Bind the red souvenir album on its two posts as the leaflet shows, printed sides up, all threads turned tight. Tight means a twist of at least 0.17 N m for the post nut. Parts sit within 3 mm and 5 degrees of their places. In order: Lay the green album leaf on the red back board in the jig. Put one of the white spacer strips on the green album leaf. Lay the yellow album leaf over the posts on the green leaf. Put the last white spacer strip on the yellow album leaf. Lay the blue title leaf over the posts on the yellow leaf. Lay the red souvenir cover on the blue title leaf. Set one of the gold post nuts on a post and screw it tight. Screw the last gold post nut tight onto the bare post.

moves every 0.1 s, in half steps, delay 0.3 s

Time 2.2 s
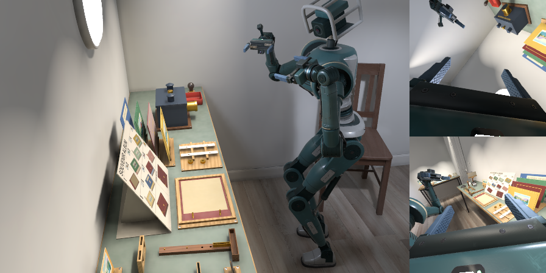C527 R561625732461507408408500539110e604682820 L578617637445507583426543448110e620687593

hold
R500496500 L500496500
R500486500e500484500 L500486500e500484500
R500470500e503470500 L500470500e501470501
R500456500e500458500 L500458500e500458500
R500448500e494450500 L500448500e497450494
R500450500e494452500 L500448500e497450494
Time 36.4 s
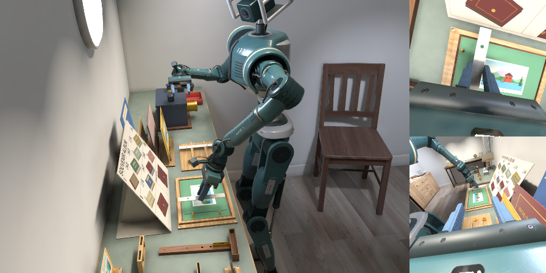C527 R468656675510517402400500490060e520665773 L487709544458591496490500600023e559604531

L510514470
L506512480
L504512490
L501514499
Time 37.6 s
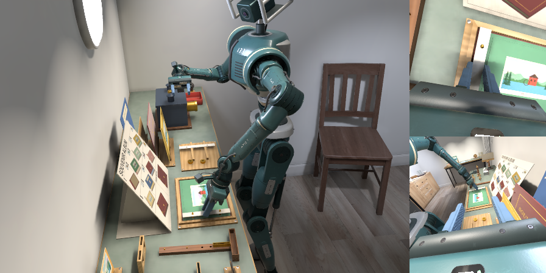C527 R468656675510517402400500490060e520665774 L491719534459591496491500600023e559609531

hold
L500500500500500500517
hold
hold
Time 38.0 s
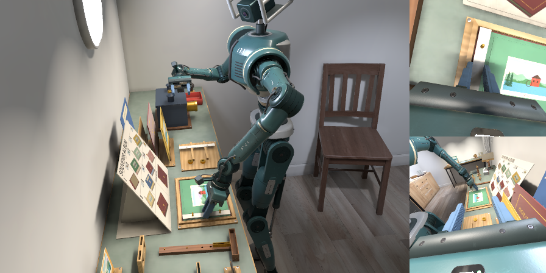C527 R468656675510517402400500490060e520665774 L491720534459591496491500600023e559611531

hold
hold
L500496500
L499488501
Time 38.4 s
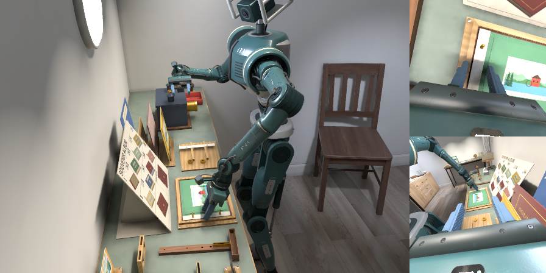C527 R468656675510517402400500490060e520665773 L491720534459591496491500600040e559611531

L497472506
L496458513500504500500
L490446530500512500500
L482442551501518501500
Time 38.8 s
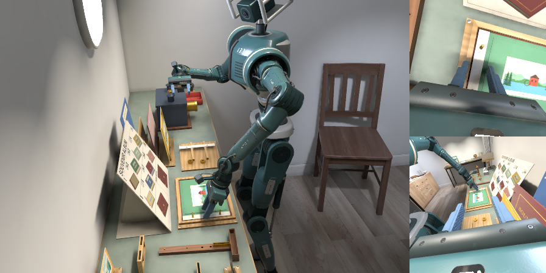C527 R468656675510517402400500490060e520665773 L491719535458591496491500600040e559610531

L473446573501526501500e496474504
L466450588501532501500
L463452597501534501500
L464456598503534500500
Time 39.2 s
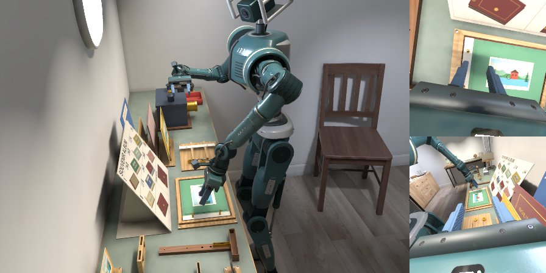C527 R468656675510517402400500490060e520666773 L488707543458591500500500600040e558600532

L463456600503534500500
L461454598503536503500
L464454596503536503500
L466454594503534503500e501668516
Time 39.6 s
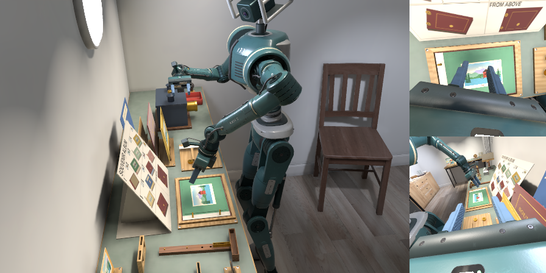C527 R468656676510517402400500490060e521665773 L480697563459590512525499597040e557601532

L466454594501534501500e464652529
L463454597500536503500
L463454597500536503500
L464456596501534501500
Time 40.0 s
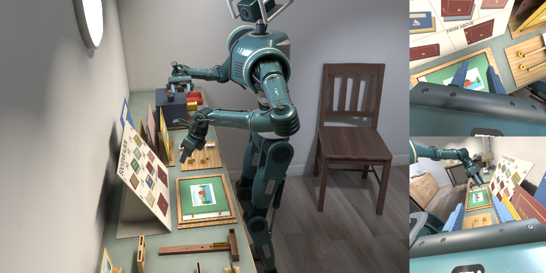C527 R468656675510517402400500490060e520665773 L472687584462589524549498587040e559628532

L464462593501534501500
L463468591503536503500
L464478587503536503500
L465488581501536501500
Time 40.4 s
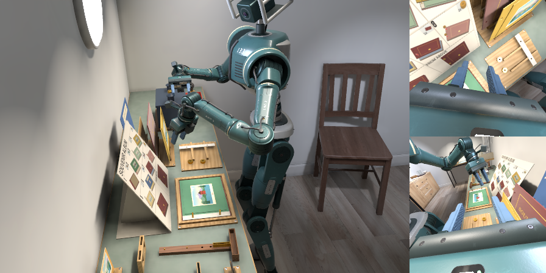C527 R468656675510517402400500490060e520666774 L464677605468589533570498571040e541649541

L465494579501538501500
L463498577503538503500
L463500577503538503500
L466502574503536503500
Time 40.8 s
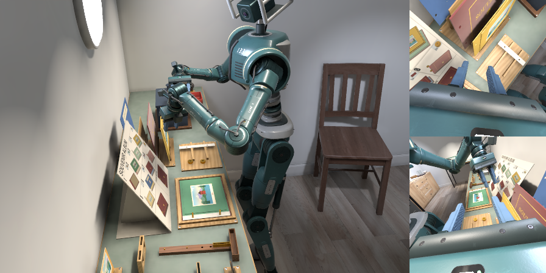C527 R468656675510517402400500490060e520666774 L456673624478588542587498550040e522655553

L469506569503534503500
L472512560503530503500
L479526545501520501500
L485538531501512501500
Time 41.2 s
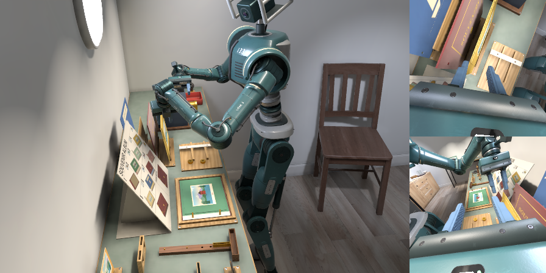C527 R468656675510517402400500490060e520666774 L449674640489587548597499524040e508656566

L493544518
L498542510
L501530504500500500500
L500520503
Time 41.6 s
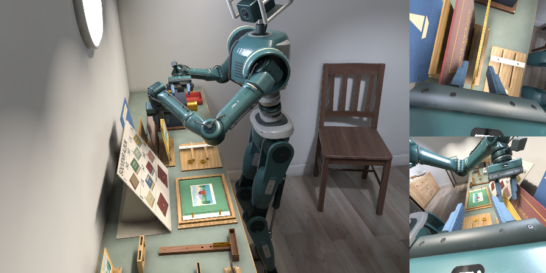C527 R468656675510517402400500490060e520666774 L445680649495587550600500509040e501656575

hold
hold
hold
hold
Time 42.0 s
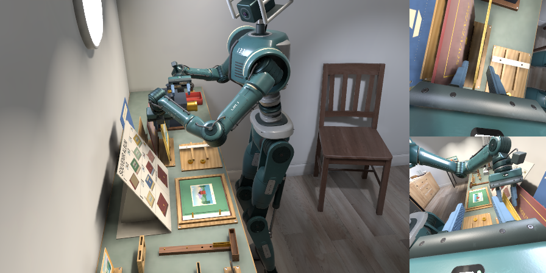C527 R468656675510517402400500490060e520666774 L445686650496587550600500509040e503659576

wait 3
R500500500500500500515 L501500499500500500460
L504500499
L508500500
L511500500
L513500502
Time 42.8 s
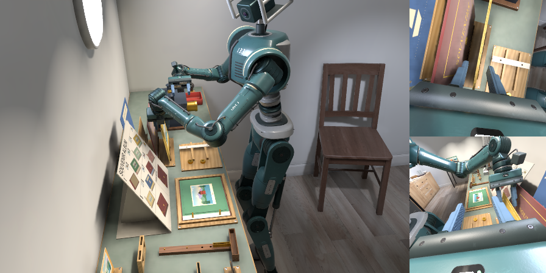C527 R468656675510517402400500490060e520666774 L445686650495587550600500509037e503659576

L514500500
L511500500
L504498499
L500492500
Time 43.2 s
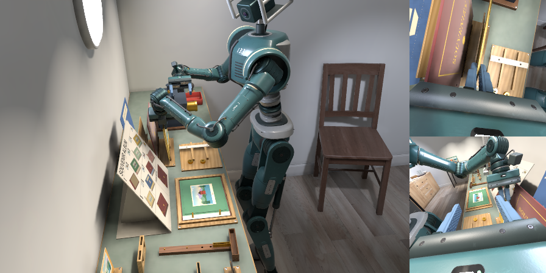C527 R468656675510517402400500490075e520666774 L447686650495587550600500509006e504659575

L500480500
L500462497
L502448490
L502434476
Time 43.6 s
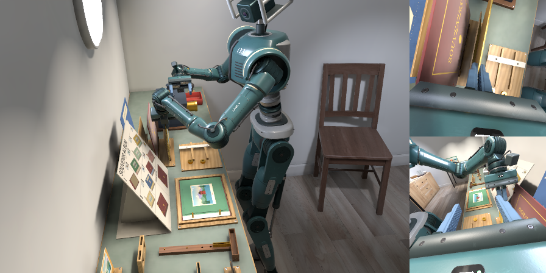C527 R468656675510517402400500490075e520666774 L449685650496587550600499509004e505660574

L505424462
L507418446
L510416438
L508416434500500500500
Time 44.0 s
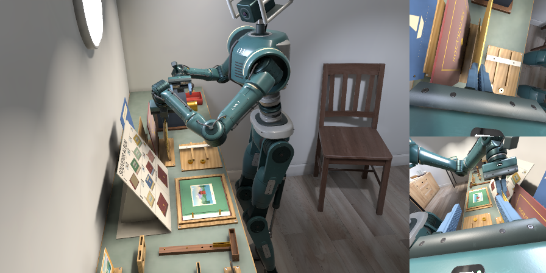C527 R468656676510517402400500490075e520666774 L449675648495587550600500510004e502656573

L510416432e504450458
L517420437e509444452
L527428444e517440448
L547444460e526452450
